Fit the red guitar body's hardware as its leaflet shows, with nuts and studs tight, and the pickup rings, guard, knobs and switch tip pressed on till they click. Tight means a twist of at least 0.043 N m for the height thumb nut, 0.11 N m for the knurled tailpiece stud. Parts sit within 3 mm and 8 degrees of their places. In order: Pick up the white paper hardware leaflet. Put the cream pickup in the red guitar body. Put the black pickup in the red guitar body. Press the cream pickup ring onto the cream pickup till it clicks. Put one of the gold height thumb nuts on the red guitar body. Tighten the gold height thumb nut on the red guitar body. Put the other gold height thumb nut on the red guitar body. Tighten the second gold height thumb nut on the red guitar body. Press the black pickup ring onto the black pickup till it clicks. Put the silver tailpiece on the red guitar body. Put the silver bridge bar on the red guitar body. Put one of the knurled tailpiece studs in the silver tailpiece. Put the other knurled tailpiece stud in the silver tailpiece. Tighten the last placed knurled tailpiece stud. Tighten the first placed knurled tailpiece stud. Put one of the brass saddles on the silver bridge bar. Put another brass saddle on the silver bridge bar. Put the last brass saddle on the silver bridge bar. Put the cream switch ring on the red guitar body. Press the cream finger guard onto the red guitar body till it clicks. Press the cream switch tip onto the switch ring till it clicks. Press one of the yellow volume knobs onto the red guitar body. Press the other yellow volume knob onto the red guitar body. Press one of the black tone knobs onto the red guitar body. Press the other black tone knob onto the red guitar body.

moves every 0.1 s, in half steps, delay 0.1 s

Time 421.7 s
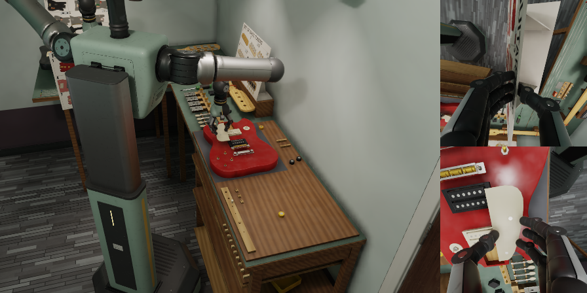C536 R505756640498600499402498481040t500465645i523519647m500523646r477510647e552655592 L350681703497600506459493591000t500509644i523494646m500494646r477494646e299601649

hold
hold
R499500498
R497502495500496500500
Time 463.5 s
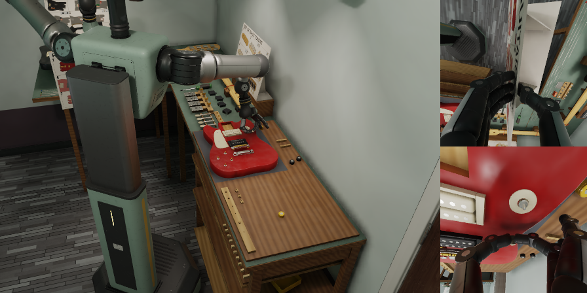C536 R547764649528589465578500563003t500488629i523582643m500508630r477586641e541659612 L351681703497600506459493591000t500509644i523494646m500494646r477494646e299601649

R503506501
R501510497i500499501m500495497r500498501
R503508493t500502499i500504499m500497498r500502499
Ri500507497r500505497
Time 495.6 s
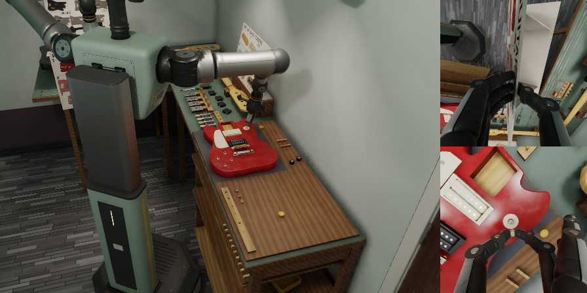C536 R545757662489598516542490590005t500486645i523589640m500508646r477585642e555643587 L351681703497600506459493591000t500509644i523494646m500494646r477494646e299602649

Rr500495502
Rr500496502
hold
R500500500
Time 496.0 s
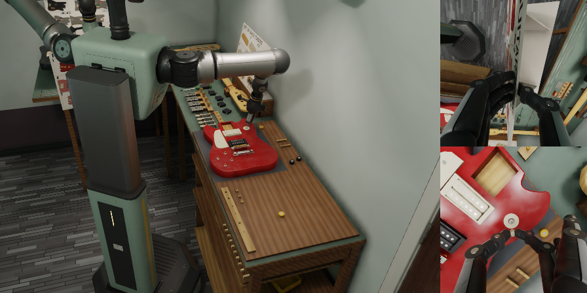C536 R545756661489598517542490590005t500486645i523589640m500508646r477580644e555643587 L351681702497600506459493591000t500509644i523494646m500494646r477494646e299602649

R502500499
R501500497
hold
hold
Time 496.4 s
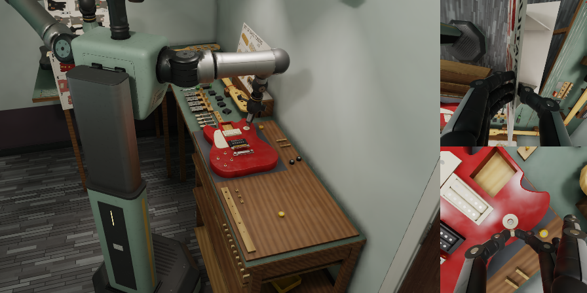C536 R545757662489598516542490590005t500486645i523589640m500508646r477578645e555643587 L351681702497600506459493591000t500509644i523494646m500494646r477494646e299602649

hold
R484502505498500504500
R474504512495500508500
R482506509
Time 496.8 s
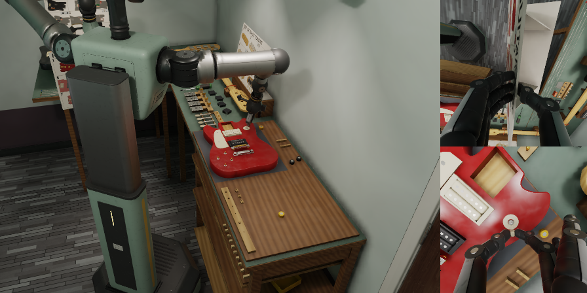C536 R544757662488598516542491590005t500486645i523589640m500508646r477578645e555644588 L351681702497600506459493591000t500509644i523494646m500494646r477494646e299602649

R497506499
R504504495
R504502495
hold
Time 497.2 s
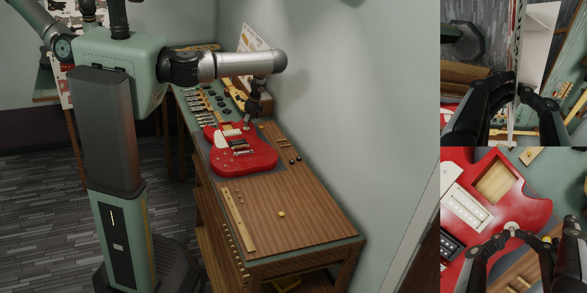C536 R542758663486598514543493590005t500486645i523589640m500508646r477578645e554645591 L351681703497600506459493591000t500509644i523494646m500494646r477494646e299602649

hold
hold
hold
hold
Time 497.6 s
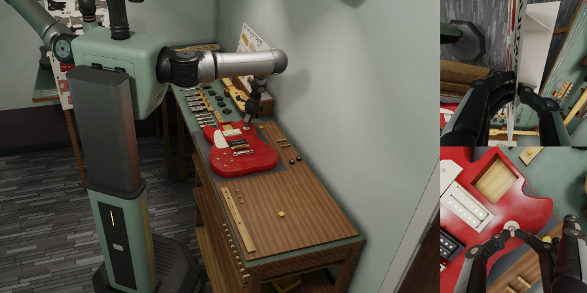C536 R542759663486598514543493590005t500486645i523589640m500508646r477578645e554645591 L351681702497600506459493591000t500509644i523494646m500494646r477494646e299602649

hold
R499496496
hold
R499498498
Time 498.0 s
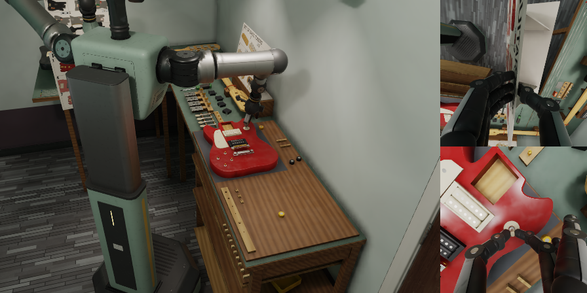C536 R542759663486598514543493590005t500486645i523589640m500508646r477578645e554645590 L351681702497600506459493591000t500509644i523494646m500494646r477494646e299602649

hold
hold
hold
R499498498498500501500
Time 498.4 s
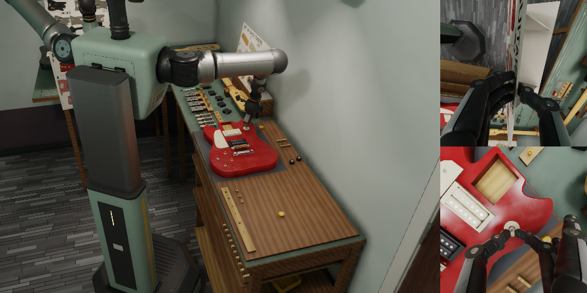C536 R542759663486598514543493590005t500486645i523589640m500508646r477578645e554645590 L351681702497600506459493591000t500509644i523494646m500494646r477494646e299602649

R499500498
hold
hold
hold
